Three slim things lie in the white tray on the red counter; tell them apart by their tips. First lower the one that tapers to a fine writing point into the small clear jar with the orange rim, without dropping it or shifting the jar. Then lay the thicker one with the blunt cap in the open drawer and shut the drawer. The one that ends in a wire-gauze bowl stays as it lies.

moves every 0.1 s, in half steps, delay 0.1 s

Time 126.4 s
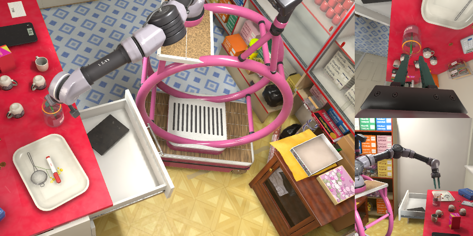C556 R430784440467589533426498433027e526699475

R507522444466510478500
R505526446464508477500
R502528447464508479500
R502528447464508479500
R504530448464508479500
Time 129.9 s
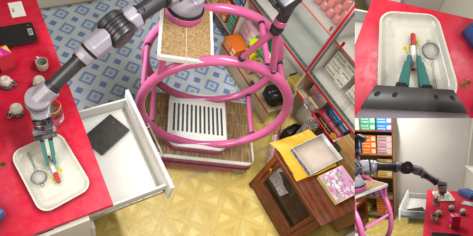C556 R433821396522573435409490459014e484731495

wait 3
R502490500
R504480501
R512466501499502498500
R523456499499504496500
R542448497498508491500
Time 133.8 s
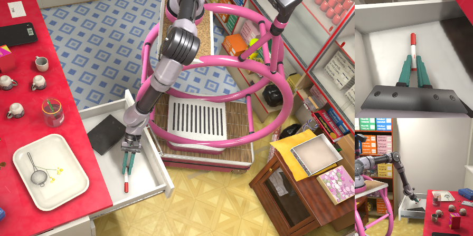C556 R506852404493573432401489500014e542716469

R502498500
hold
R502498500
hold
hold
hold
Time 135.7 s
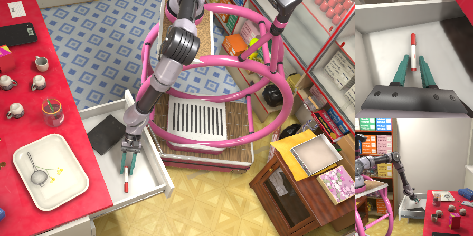C556 R506852404493573432401490500029e542716469

R501480502500502500500
R505464505498504500500
R508448510496508499497
R517428516492516498500
R525418526488522497500
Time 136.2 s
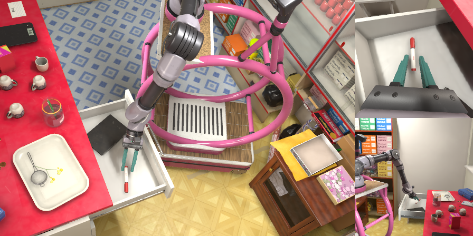C556 R507844406490572431401490504029e544710469

R535416541486528497491
R545422554484534496483
R557436563484536496500
R565456573484538496500e586464512
R570478578486540497500
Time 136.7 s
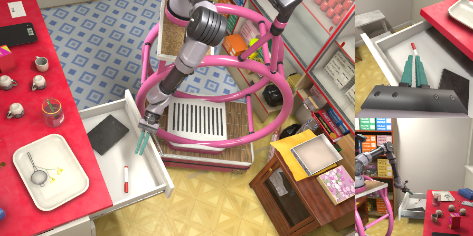C556 R519825420471563427406497535007e564692473

R573496583489540495500
R571516581491540496500
R566534577492540498503
R560552570494540499503
R551564563494540499503e582566509
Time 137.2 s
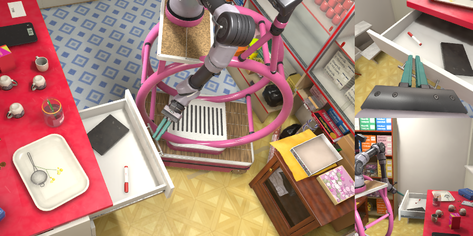C556 R535829439452559435422504562007e584695476

R539570550496538499503
R528568539498532500503
R517556525500524500497
R509542514500518500500
R504524507500512500500
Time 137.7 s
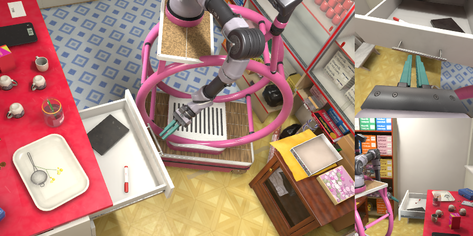C556 R542845449436558449442506581010e600712478

R503512505500506498500
R502504500
hold
hold
hold
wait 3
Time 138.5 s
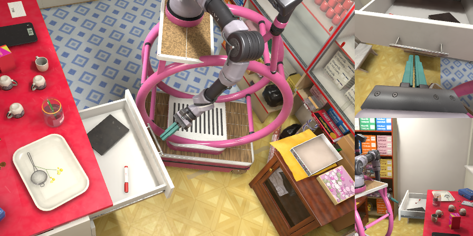C556 R543848449434558452445506583004e600715477

hold
R500498500
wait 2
R498498500
R496498499
R490496498
R487494495
R483494494
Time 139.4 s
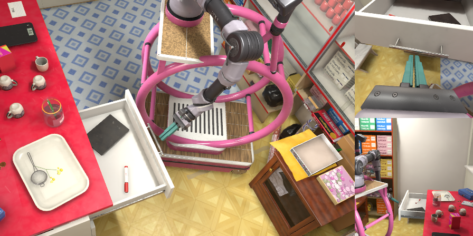C556 R541848449434558452445506583004e599715477

R483494492
R480494491
R478496491
R468498486
R457498482
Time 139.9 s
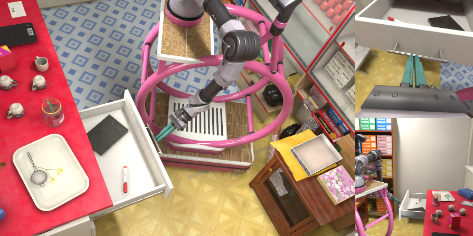C556 R537847446435558452445506583004e596714476

R440498474500500502500
R427498468
R409498460499500504500e433512480
R398498455499500506500e426518481
R388498451498500510500e428524483
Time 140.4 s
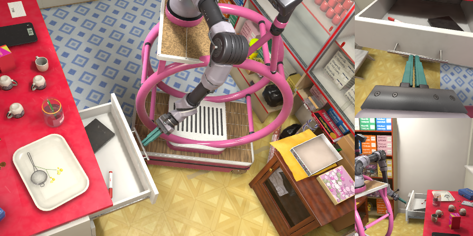C556 R517847437433557452445505583004e581716471

R388500451498498510500
R388500451496498509500
R390500452496498509500
R394500452498500510500
R398500453498500510500e435534497
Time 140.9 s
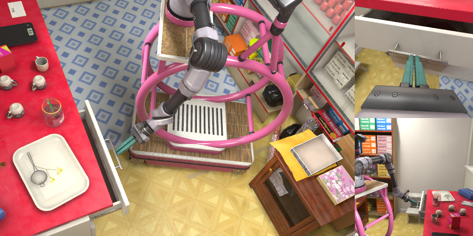C556 R491847425430550450444503582004e568722468

R409498458498498508500
R416498464498498508500
R433498470499498506500
R446498477
R459496482498500501500
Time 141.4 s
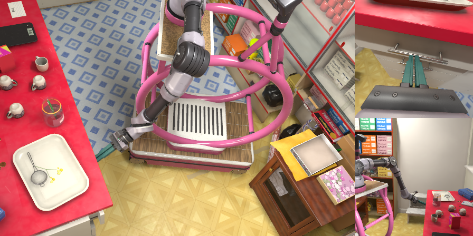C556 R470847415427545449443500582004e554730468

R466496486
R476496490500500502500
R481498493
R491498496
R495496497
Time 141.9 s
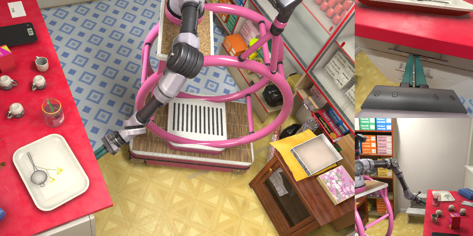C556 R463847412426544449443500582004e548733468

hold
hold
hold
hold
R509498504
